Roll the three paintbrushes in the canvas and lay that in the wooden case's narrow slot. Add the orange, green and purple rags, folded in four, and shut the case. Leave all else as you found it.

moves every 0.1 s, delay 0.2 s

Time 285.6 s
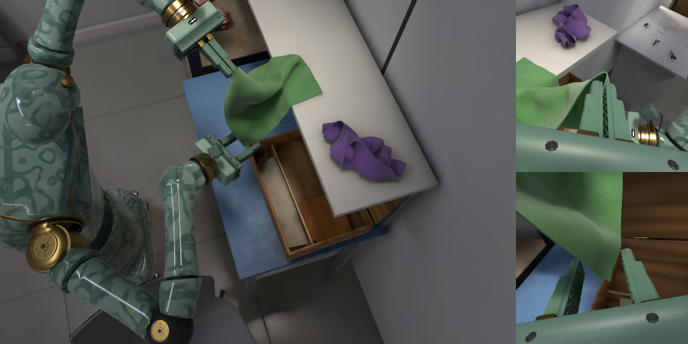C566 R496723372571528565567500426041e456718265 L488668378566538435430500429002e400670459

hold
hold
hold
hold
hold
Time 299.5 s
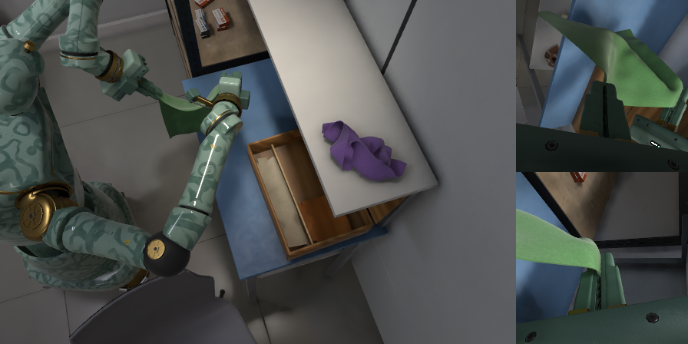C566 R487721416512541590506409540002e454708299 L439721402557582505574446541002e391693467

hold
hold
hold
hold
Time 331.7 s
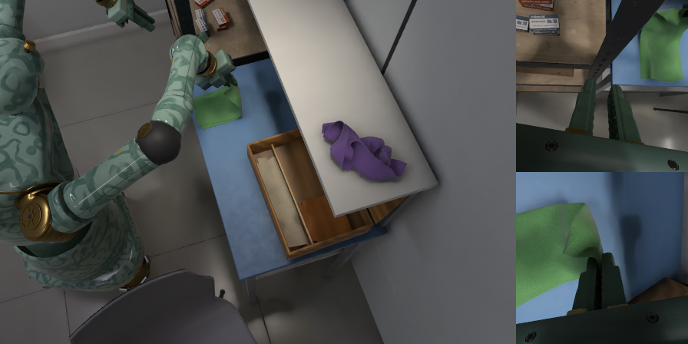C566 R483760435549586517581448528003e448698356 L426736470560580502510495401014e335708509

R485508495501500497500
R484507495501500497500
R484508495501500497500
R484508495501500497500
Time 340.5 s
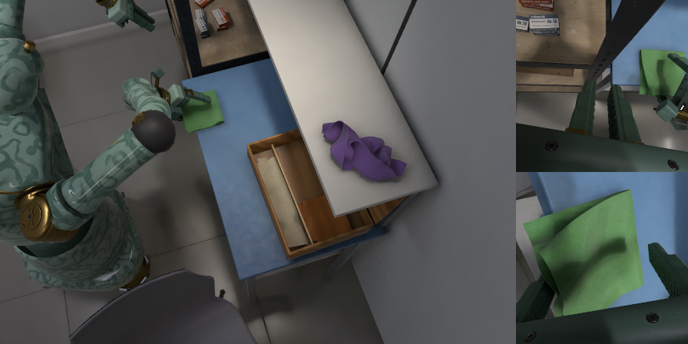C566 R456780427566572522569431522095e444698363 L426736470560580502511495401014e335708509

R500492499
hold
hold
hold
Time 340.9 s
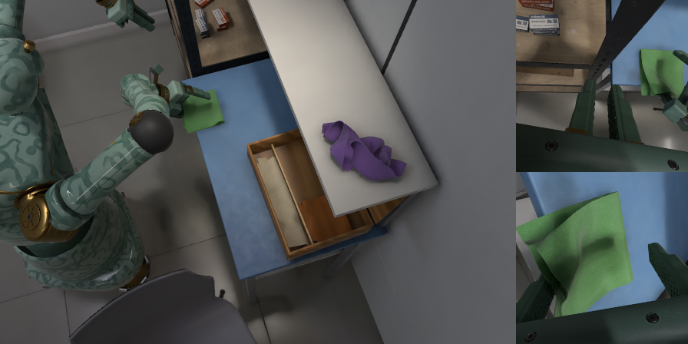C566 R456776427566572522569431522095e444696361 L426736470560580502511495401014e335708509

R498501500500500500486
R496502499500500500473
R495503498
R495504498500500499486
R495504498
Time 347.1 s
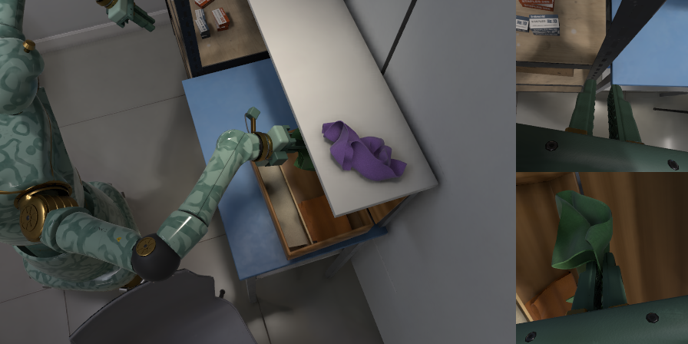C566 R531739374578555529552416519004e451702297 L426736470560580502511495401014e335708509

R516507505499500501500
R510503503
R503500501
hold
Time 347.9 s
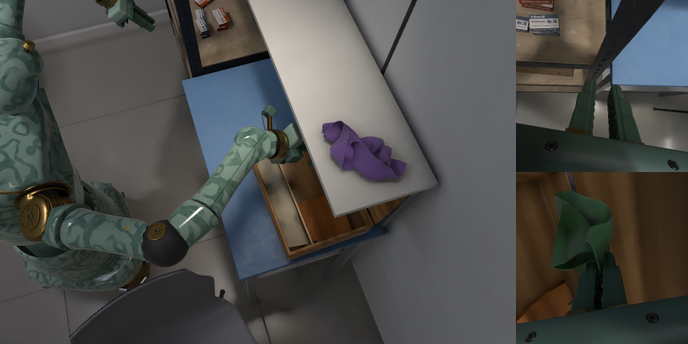C566 R539742377577557528554418520004e454704304 L426736470560580502510495401014e335708509

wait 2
R501506500499500503500
R503513501498500507500
R504517502497500509500
R503516502496500509500
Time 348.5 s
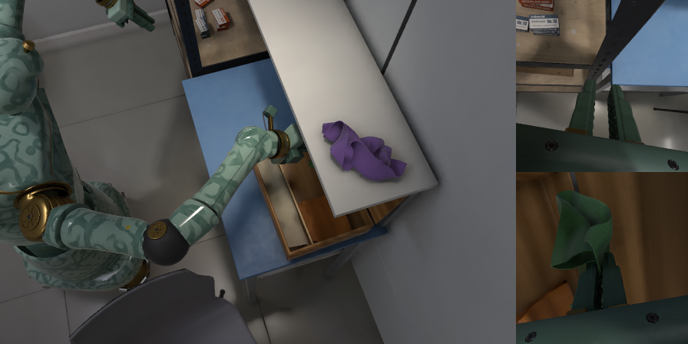C566 R539744377575560528556420521004e455704304 L426736470560580502511495401014e335708509

R503516501496500509500
R503516501497500509500
R503516501497500509500
R503516500497500509500
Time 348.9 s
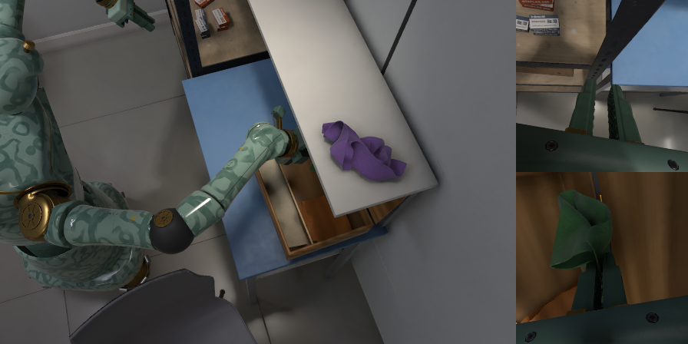C566 R541751378566571524566429524004e457705310 L426736470560580502511495401014e335708509

R501513500497500507500
R499511499497500506500
R497509499498500505500
R497510499498500505500
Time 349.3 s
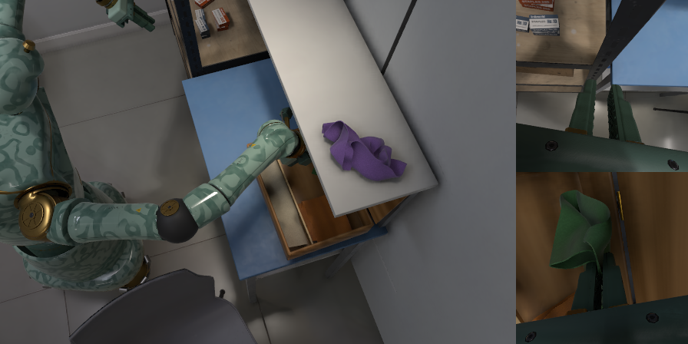C566 R542758378558579521574438527004e458708316 L426736470560580502511495401014e335708509

R497510499498500505500
R496510499498500505500
R493509498498500505500
R490509496498500505500
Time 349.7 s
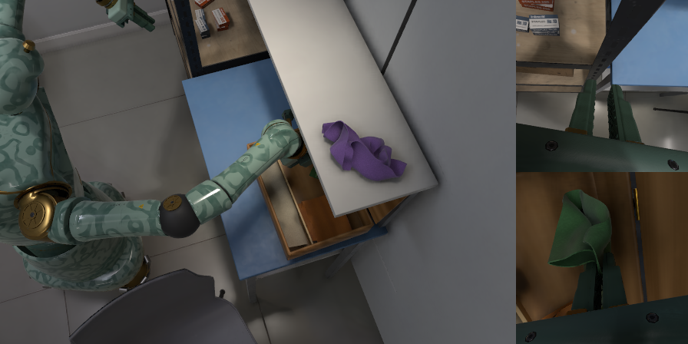C566 R542762378552583519578445529004e459710319 L426736470560580502511495401014e335708509

R488508495498500505500
R487508495498500505500
R487508496498500505500
R487509496498500505500
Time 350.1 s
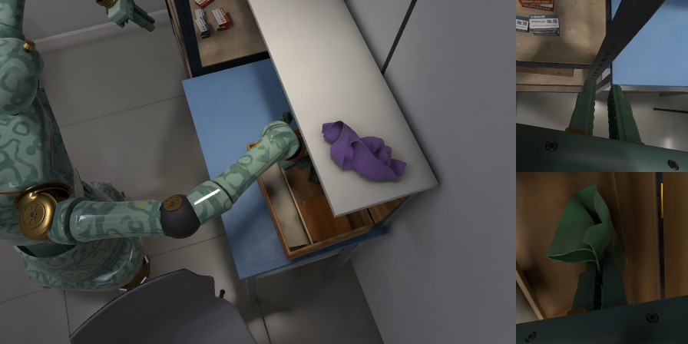C566 R538766377546587517582451530004e459711319 L426736470560580502510495401014e335708509

R489509496499500504500
R490509497499500503500
R491509497499500503500
R492508497
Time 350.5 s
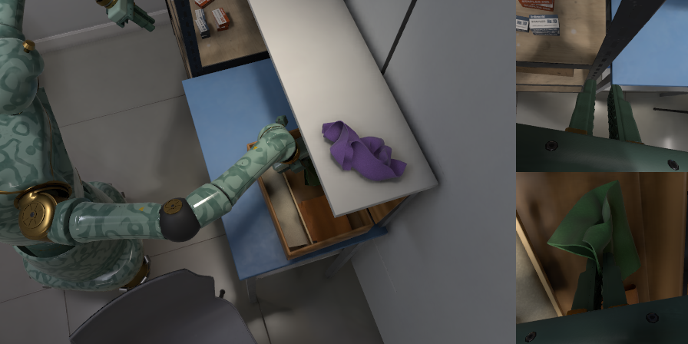C566 R533770375540590515585457531004e459711318 L426736470560580502511495401014e335708509

R495505498
R498501499500500501500
R499499500
hold
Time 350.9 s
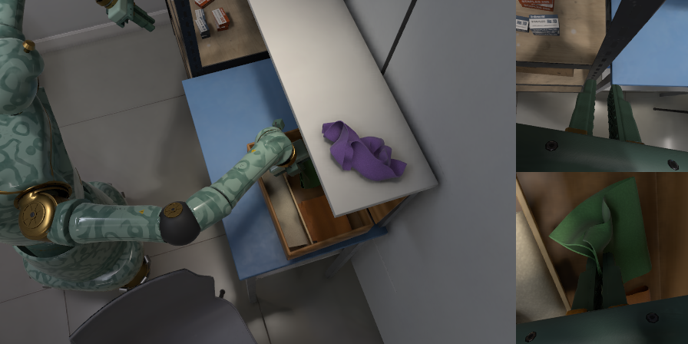C566 R530773374539591514585459532004e459711316 L426736470560580502511495401014e335708509

hold
hold
R500503500
R500506500499500501500
R500508500499500502500
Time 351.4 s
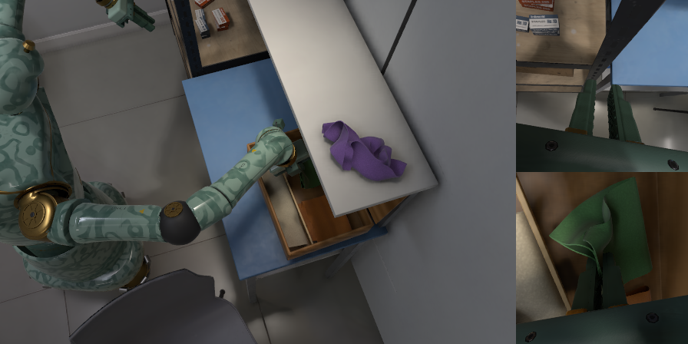C566 R530773374538591514586460532004e459712316 L426736470560580502511495401014e335708509

R500507500499500503500
R500505500
hold
hold
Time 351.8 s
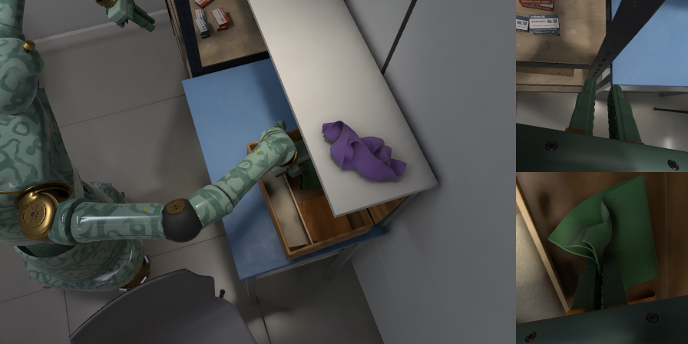C566 R531776375535593513587463532004e460713318 L426736470560580502511495401014e335708509

hold
R500499500500500500510
R500499500500500500507
hold
hold
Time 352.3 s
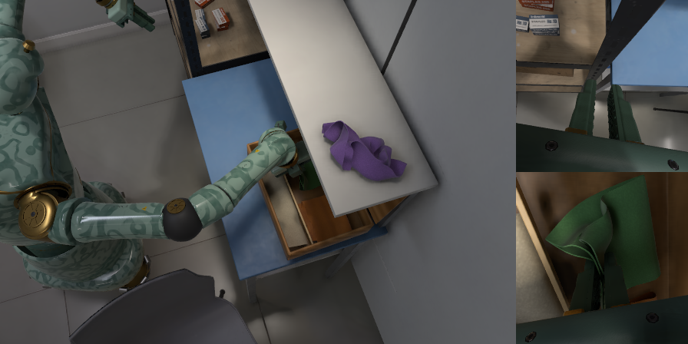C566 R531777375535593513587463532014e460714319 L426736470560580502511495401014e335708509

R499499499500500500507
R499498499
hold
hold
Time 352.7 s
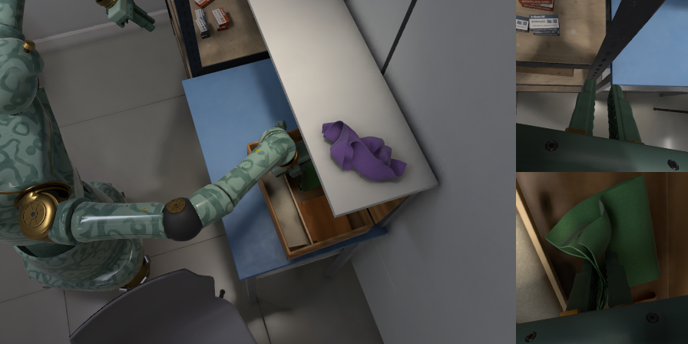C566 R531777375535593513587463532018e460714319 L426736470560580502511495401014e335708509

R500499500500500500508
hold
hold
R499499500
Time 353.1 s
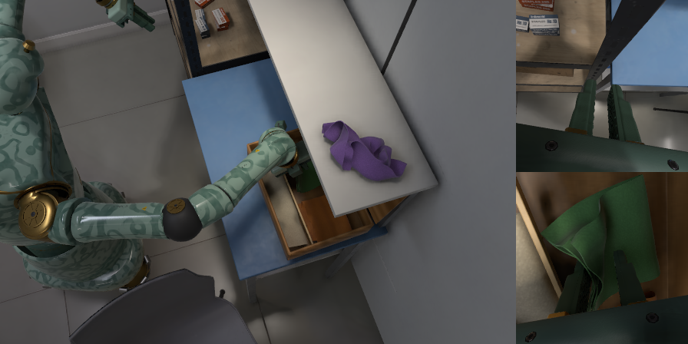C566 R531776375535593513587463532026e460714319 L426736470560580502511495401014e335708509

R498497499500500499500
R497494499
R496491498
R495490498501500499500
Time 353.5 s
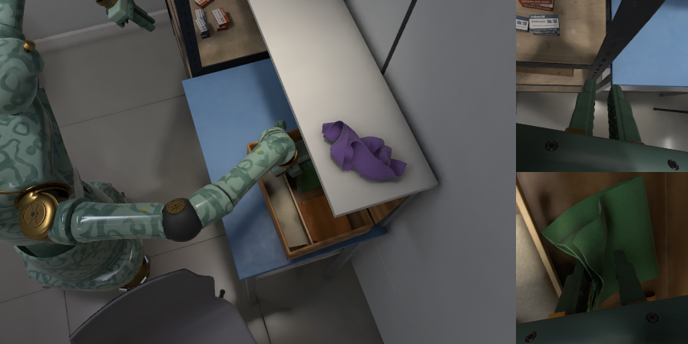C566 R530776374536593513587462532026e460713318 L426736470560580502511495401014e335708509

R495490498e498490495
R495491499e497490496
R496491499500500499500e498493496
R496491498
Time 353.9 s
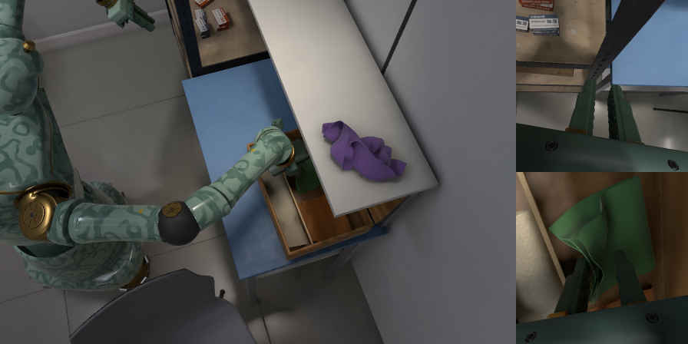C566 R529772374536592514586461532026e459710316 L426736470560580502511495401014e335708509

R496490498500500499500
R495490498
R492489498501500498500
R488486496502500496500
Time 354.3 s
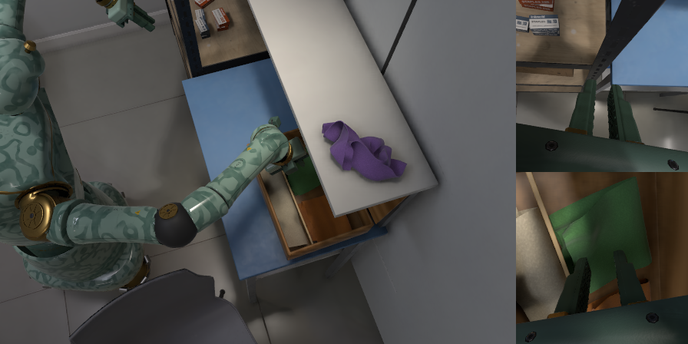C566 R527768373538592514586460532026e458708314 L426736470560580502511495401014e335708509

R485484495502500494500
R484483494502500494500
R483483495503500494500
R483483494503500494500
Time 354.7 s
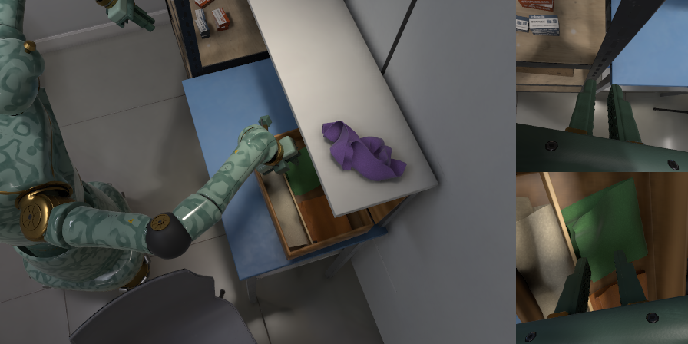C566 R522763372544588516583453531026e455704308 L426736470560580502510495401014e335708509

R483483494502500494500
R484483494502500494500e493500481
R487486496502500496500e495503484
Re498503492
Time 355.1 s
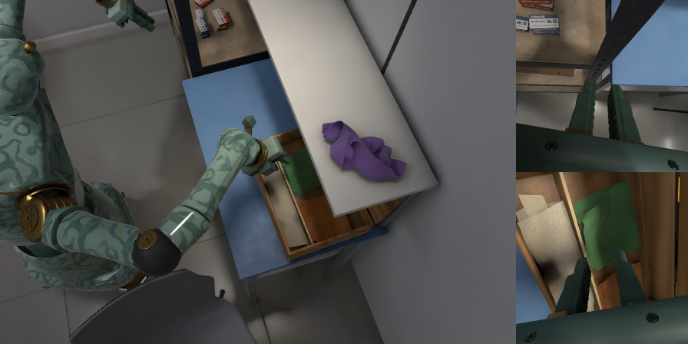C566 R515756370552584519578445529026e451701298 L426736470560580502510495401014e335708509

hold
hold
hold
R496491495504505498500
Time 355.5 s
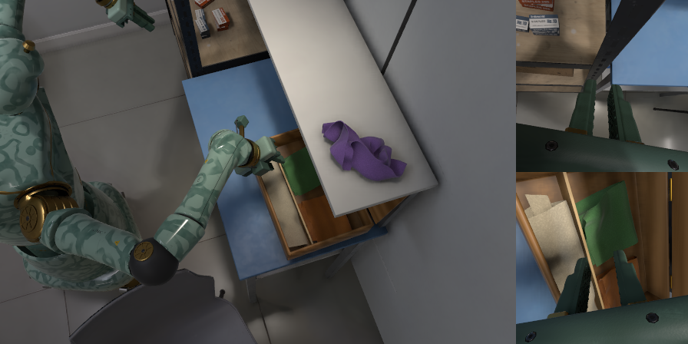C566 R513753369554582520577443528026e450701294 L426736470560580502511495401014e335708509

R492483490508509496503
R490479488510511495500
R491479488510511495500
R491480489510511495500
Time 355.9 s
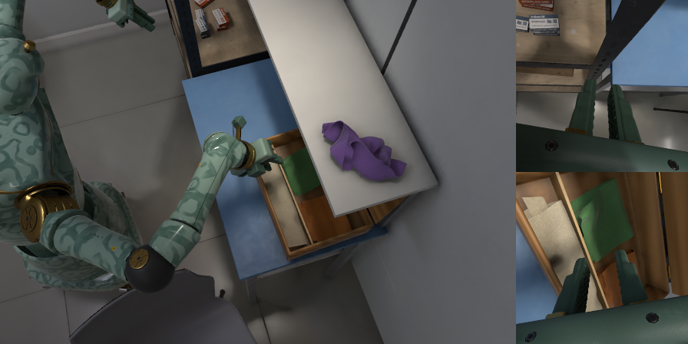C566 R511749366558578521577438518029e448701291 L426736470560580502510495401014e335708509

R491480488510511495500e493510482
R491480488510511495500e493509484
R492480488510511496500
R494477490512510496500
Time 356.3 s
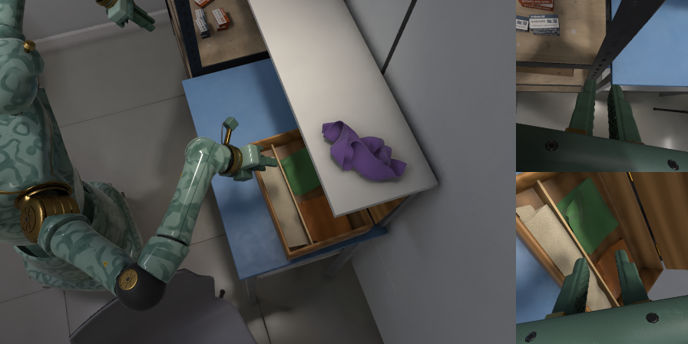C566 R507741362567570522573432496029e445703283 L426736470560580502510495401014e335708509

R497475491514510497500
R500474492515511497500
R500474493515511497500
R500473493515511496500
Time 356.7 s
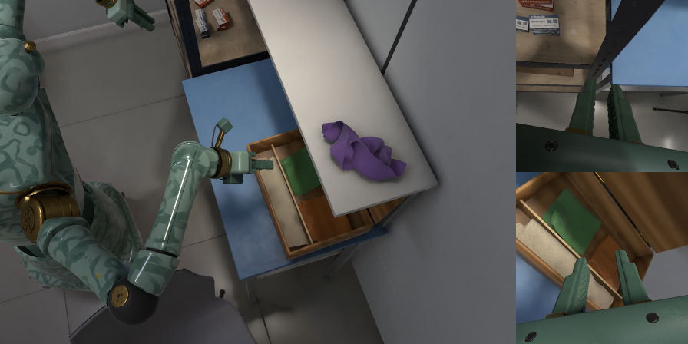C566 R505732358574562524567431473029e441705277 L426736470560580502510495401014e335708509

R499472492515511496500
R499473492514510497500
R500473492515510497500
R500474492515511496500
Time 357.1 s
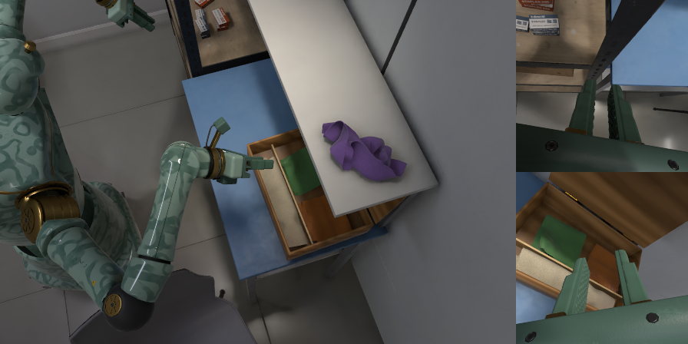C566 R505720355581553524557436448029e439706274 L426736470560580502510495401014e335708509

R500474492515511496500
R502473493515509497500
R505473494516508497500
R506474494517507497500
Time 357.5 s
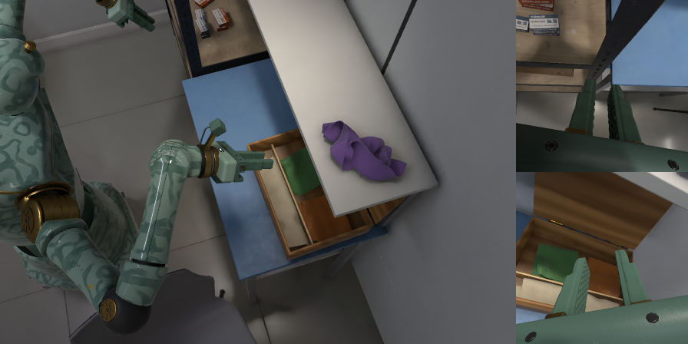C566 R505710351587544522545447428029e438706273 L426736470560580502511495401014e335708509

R506475494517507498500
R506474494517507498500
R506473494517507497500
R506474494517507497500
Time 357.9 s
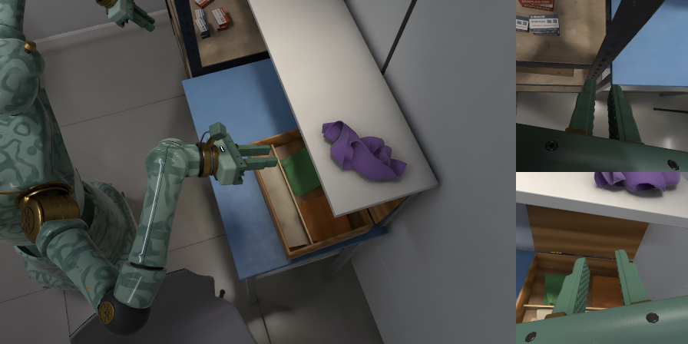C566 R508699349591535522535466413029e437706273 L426736470560580502511495401014e335708509

R506476494516507497500
R508481497512505498500
R509486500508503500500
R509489501506502500500
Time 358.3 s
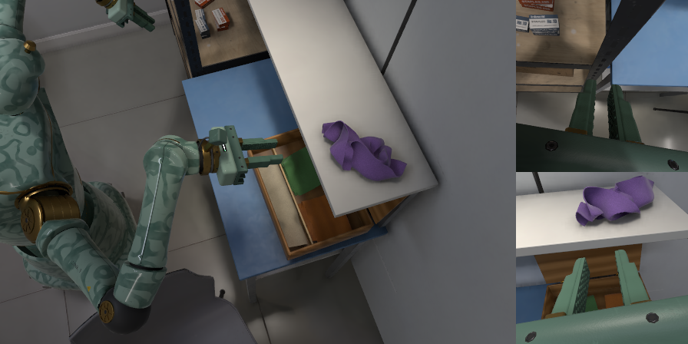C566 R511689347594526521525486404029e438705273 L426736470560580502511495401014e335708509

R509489501506502500500
R509489501506502500500
R509491501506501501500
R505494500504501500500
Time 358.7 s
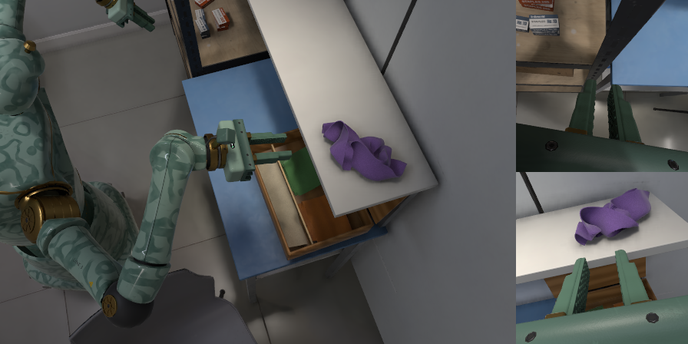C566 R515684347595525520522495403029e439704276 L426736470560580502511495401014e335708509

hold
hold
hold
R504500505
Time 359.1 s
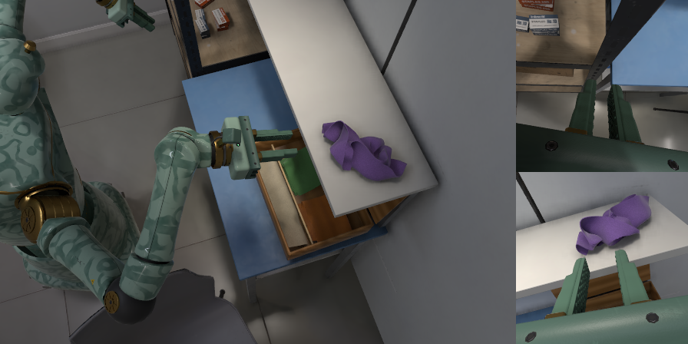C566 R517682347595524520521500402029e440703277 L426736470560580502511495401014e335708509

R509501511500501501496
R511502513
R511502513500501500496
R511501512500502500500
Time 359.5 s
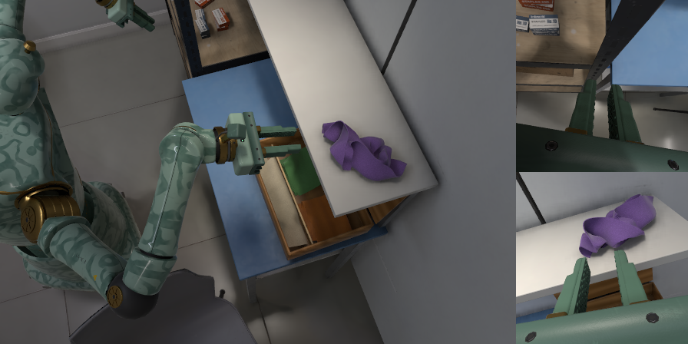C566 R519682350595525519520500402025e442702280 L426736470560580502511495401014e335708509

R511500513
R510501513499501500500
R510501512500501500496
R511501512500502500500
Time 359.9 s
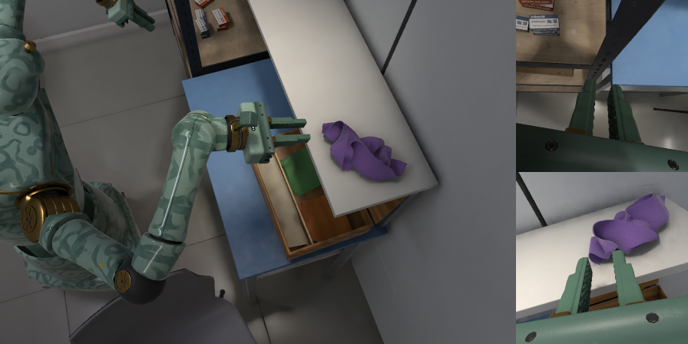C566 R524683355595525517518500402024e445700286 L426736470560580502511495401014e335708509

R510501512
R506501508500501500500
hold
hold
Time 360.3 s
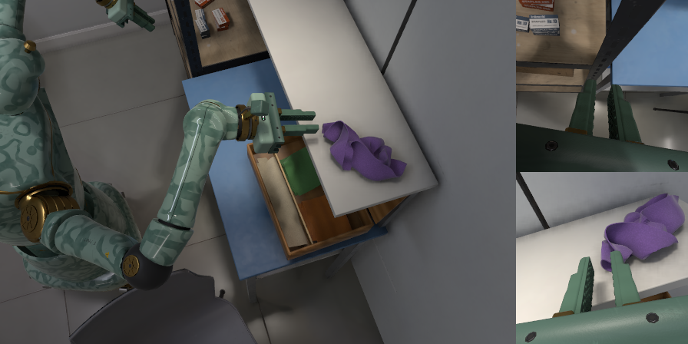C566 R529684360595526515516500401020e448699292 L426736470560580502511495401014e335708509

hold
R503500501497499500500e498496500
R507501502493498499500
R508502503492498498500
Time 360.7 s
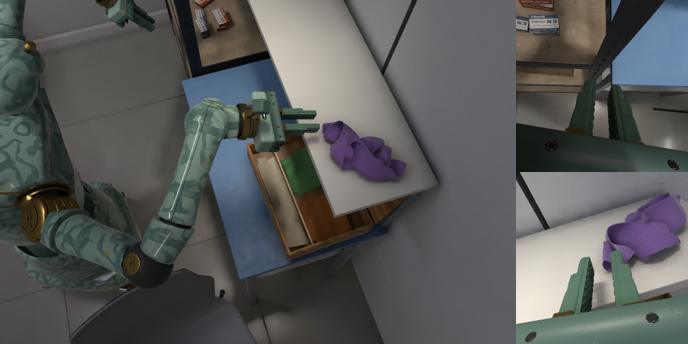C566 R529684361595526515516500401020e448699293 L426736470560580502511495401014e335708509

R509504503492498499500
R509503503492498499500
R509502502492497498500
R508502503492497498500
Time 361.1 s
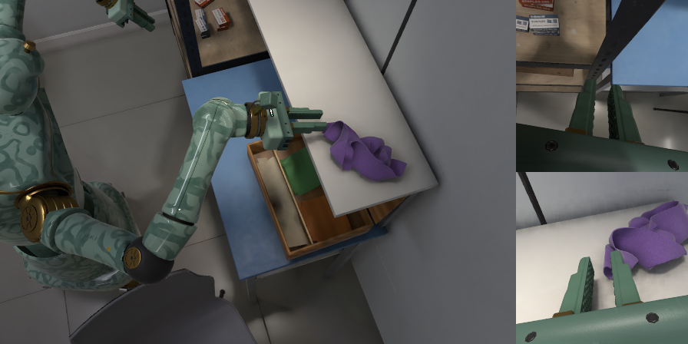C566 R533685362595526515519488402020e449698295 L426736470560580502511495401014e335708509

R509502502493498499500
R506503502495499499500
R502504500
R500504499
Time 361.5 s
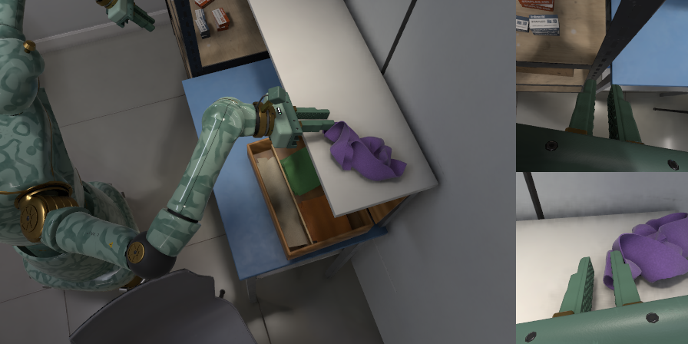C566 R537686363595526515521477405020e450698297 L426736470560580502511495401014e335708509

R501504498
R501504499
R501504499
R500502499
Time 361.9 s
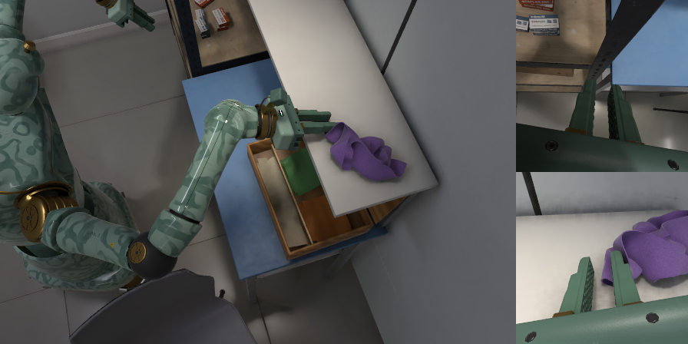C566 R538689363595526515521476405020e450699297 L426736470560580502511495401014e335708509

hold
hold
R499500500502500498500
R499501500503500497496
R500501500503500496500
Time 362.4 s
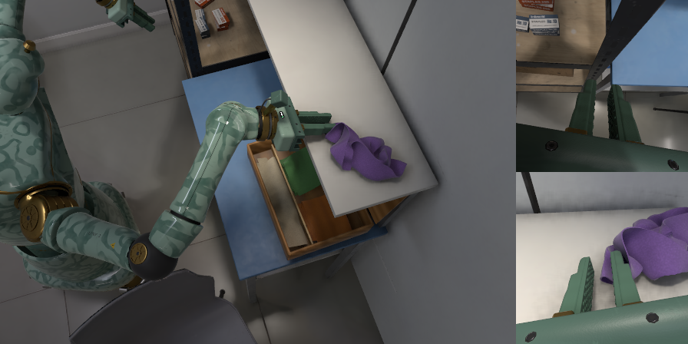C566 R538690363595526515521476405020e450699296 L426736470560580502511495401014e335708509

R500500500503501496497
R500500500503501497500
R499500500502500499497
R499500500502500500500
